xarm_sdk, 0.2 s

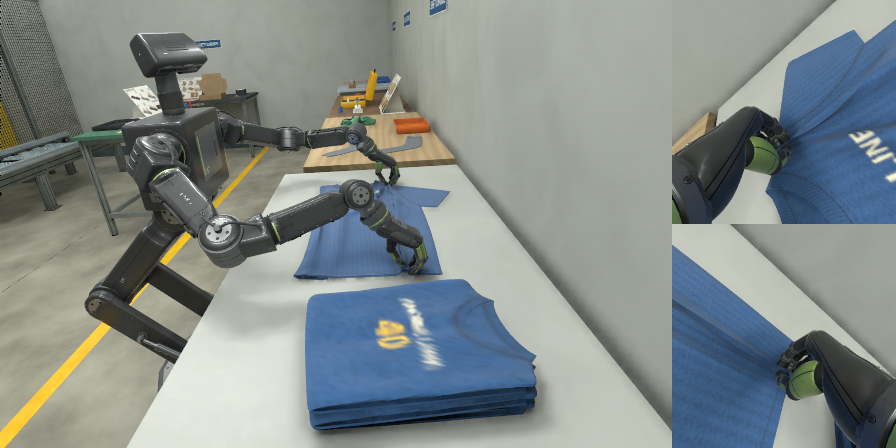R 638 -309 14, 1 0 -100, 100 -1 1, 2, tips 16 43 120, 21 60 124, 4 62 123, -12 61 121, -27 63 109. L 641 294 14, 1 0 -100, -100 1 -1, 0, tips 16 -46 119, 20 -61 124, 4 -62 123, -13 -62 122, -28 -64 110. Base. Camera 542 -1119 503, -7 91 -41, 100 4 -8
right.set_servo_cartesian([638.2, -308.9, 14.2, 179.2, 0.0, 89.4])
right.set_gripper_position(22)
right.move_thumb(16.4, 43.4, 120.0)
right.move_index(21.0, 59.8, 123.6)
right.move_middle(4.2, 61.8, 123.3)
right.move_ring(-12.5, 61.3, 121.3)
right.move_little(-27.5, 63.3, 108.9)
left.set_servo_cartesian([641.4, 294.3, 14.4, -179.6, 0.1, -90.3])
left.set_gripper_position(3)
left.move_thumb(16.2, -45.9, 119.3)
left.move_index(20.2, -61.0, 123.8)
left.move_middle(3.9, -61.7, 123.2)
left.move_ring(-12.8, -62.1, 121.6)
left.move_little(-27.8, -63.9, 109.5)
base.move(0.0, 0.0, 0.0)

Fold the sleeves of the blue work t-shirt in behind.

right.set_servo_cartesian([636.3, -308.8, 14.0, 179.3, 0.0, 89.5])
right.set_gripper_position(0)
right.move_thumb(18.4, 61.3, 112.0)
right.move_index(20.0, 47.8, 119.6)
right.move_middle(4.2, 56.8, 122.3)
right.move_ring(-12.5, 59.3, 121.3)
right.move_little(-27.5, 61.3, 108.9)
left.set_servo_cartesian([638.8, 295.2, 13.2, -179.9, 0.1, -90.3])
left.set_gripper_position(0)
left.move_thumb(18.2, -61.9, 112.3)
left.move_index(20.2, -47.9, 119.8)
left.move_middle(3.9, -56.7, 122.2)
left.move_ring(-12.8, -59.1, 121.6)
left.move_little(-27.7, -62.7, 109.5)
